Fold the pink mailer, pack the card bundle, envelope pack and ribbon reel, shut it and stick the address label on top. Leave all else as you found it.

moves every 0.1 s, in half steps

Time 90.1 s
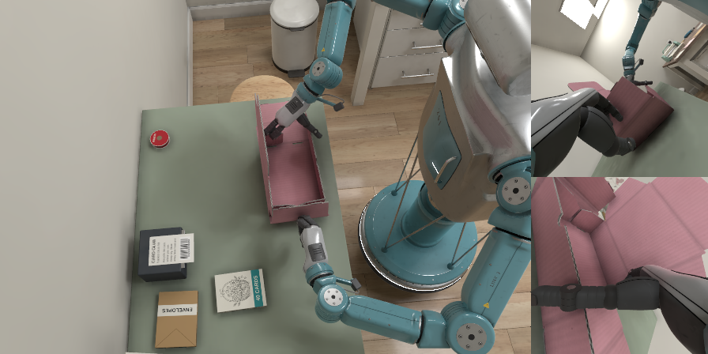C563 R504776425471596505426481436072t599480579i523566597m505569601e556708504 L516769348471573562509566426024t515480624i516427626m506456575e597746283

L492486541511500500500e490508510
L491488544511500500500
L491492544510500502500
L491498544508500500500i500498500
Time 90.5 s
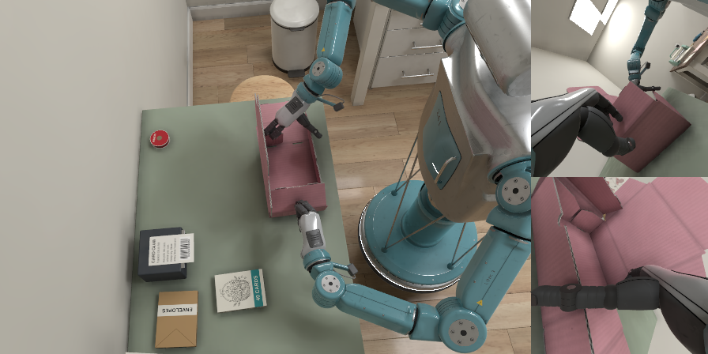C563 R504776425471596505426481436072t599480579i523566597m505569601e556708504 L515765357470568567508572431023t515480624i515427625m506456575e594749285

L491504544
L491510544497500500500i500497500
L492516538484500498500
L493520528472500496500
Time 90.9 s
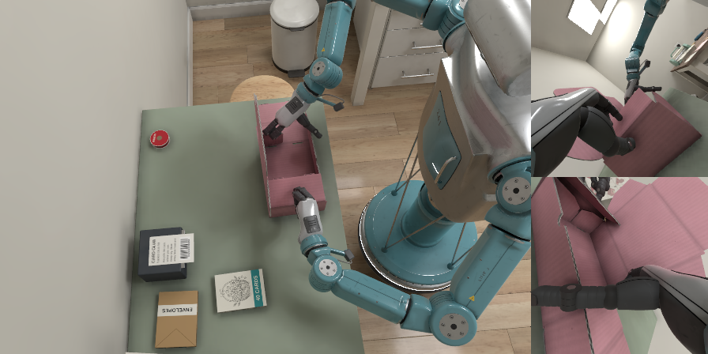C563 R504775425471596505426481436072t599480579i523566597m505569601e556708504 L514766365471568567509572431024t515480624i515425625m506456575e591750289

L495518518465500495500
L495514515463500496500t500499500e468450489
L495510513465500495500t501494499i501505499m500500499
L495510510468500495500t501491499i501507499m500500497
